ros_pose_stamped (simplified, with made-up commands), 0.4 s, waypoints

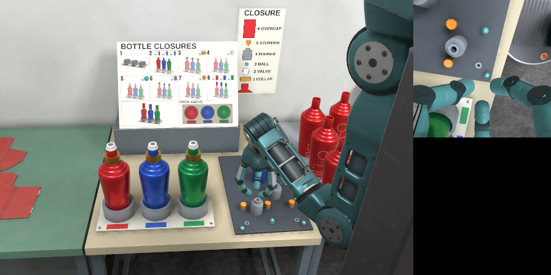R 364 83 140, -1 0 -100, -91 42 1, 22, tips 0 -19 153, 17 10 152, -16 9 152. Base. Camera -422 391 839, 82 -18 -54, -19 -98 2
pose: {position: {x: 0.3636, y: 0.0832, z: 0.1400}, orientation: {x: 0.539, y: -0.842, z: -0.004, w: 0.003}}
gripper: {position: 0.0219}
thumb: {thumb_x: 0.0000, thumb_y: -0.0193, thumb_z: 0.1527}
index: {index_x: 0.0170, index_y: 0.0098, index_z: 0.1523}
middle: {middle_x: -0.0163, middle_y: 0.0094, middle_z: 0.1520}
base: {forward: 0.0000, left: 0.0000, turn_left: 0.000}

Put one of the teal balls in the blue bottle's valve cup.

pose: {position: {x: 0.3631, y: 0.0204, z: 0.0924}, orientation: {x: 0.517, y: -0.856, z: 0.001, w: 0.001}}
gripper: {position: 0.0222}
thumb: {thumb_x: 0.0000, thumb_y: -0.0194, thumb_z: 0.1527}
index: {index_x: 0.0171, index_y: 0.0101, index_z: 0.1524}
middle: {middle_x: -0.0165, middle_y: 0.0098, middle_z: 0.1521}
base: {forward: -0.0001, left: 0.0000, turn_left: 0.000}
